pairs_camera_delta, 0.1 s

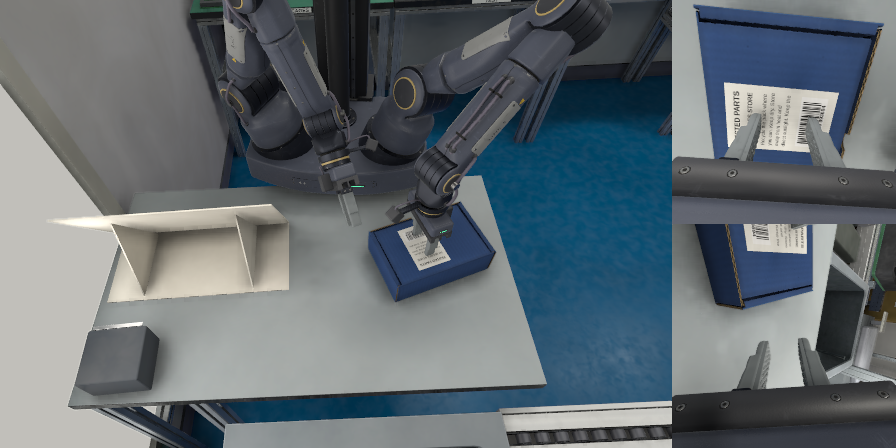R 37 -9 939, 29 95 12, 21 6 -98, 30. L 196 36 963, 4 59 80, -35 -75 57, 48. Base. Camera 891, -4 -59 -81

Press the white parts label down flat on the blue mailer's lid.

R: position x=+0 y=+1 z=+0 | L: position x=+4 y=-8 z=-3 rotation rx=+0.6 ry=-0.2 rz=+0.2 | base forward=+0 left=+0 turn_left=+0.0
